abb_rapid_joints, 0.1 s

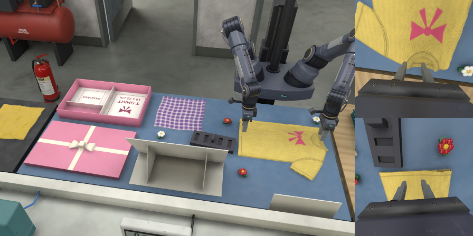R joints 0 39 8 96 -36 47 -59, 517 -173 70, 11 0 -99, -99 0 -11, 39. L joints 1 38 5 96 -33 46 -66, 519 204 71, 10 0 -99, -99 0 -10, 38. Torso joints 486. Base. Camera 1704 -332 1213, -72 -11 -69, -16 99 0
T_ROB_R: MoveAbsJ [-0.2,38.9,8.2,96.1,-36.2,46.9,-59.1], vmax, fine, tool0;
T_ROB_R: g_MoveTo 39.3;
T_ROB_L: MoveAbsJ [1.1,37.5,4.7,95.7,-32.9,46.2,-65.7], vmax, fine, tool0;
T_ROB_L: g_MoveTo 37.6;
Set_torso [485.6];
Set_base [0.0,0.0,0.0];

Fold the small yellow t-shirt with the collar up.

T_ROB_R: MoveAbsJ [0.5,44.1,9.2,87.3,-34.1,52.5,-62.5], vmax, fine, tool0;
T_ROB_L: MoveAbsJ [1.8,42.8,5.7,86.7,-31.1,52.0,-68.7], vmax, fine, tool0;
Set_base [-0.1,-0.2,0.0];
